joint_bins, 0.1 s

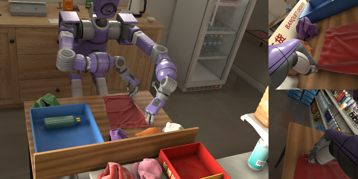R joints 114 18 -94 112 57 -57 40, 428 124 38, 0 0 -100, 47 88 0, 0, tips 14 37 125, 22 48 125, 4 48 126, -13 47 122. L joints 115 23 -89 44 113 -56 -46, 698 114 38, 0 0 -100, -53 85 0, 0, tips 14 -39 125, 19 -50 125, 5 -48 126, -12 -46 122. Torso joints 337. Base. Camera 1687 -533 927, -75 40 -52, 38 91 16

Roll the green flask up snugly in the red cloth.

127 125 128 126 127 127 129 0 128 128 128 128 128 128 128 128 128 128 128 128 128 131 128 130 127 129 130 0 128 128 128 128 128 128 128 128 128 128 128 128 128 128 128 128
